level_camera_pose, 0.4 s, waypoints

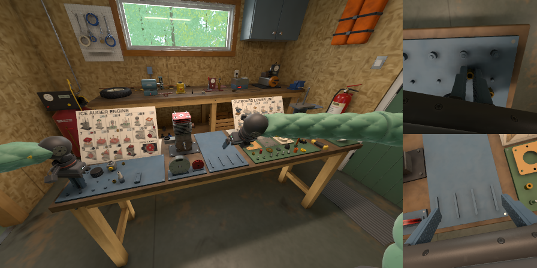R 172 392 564, -14 82 56, 97 0 25, 106. L -542 504 407, 0 100 0, -100 0 1, 12. Base. Camera 518, 0 50 87, 100 0 0
R543598391486582556597500525106 L365626352500600500400500501012 B500500500

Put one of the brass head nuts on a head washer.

L383599364500600500404500471007
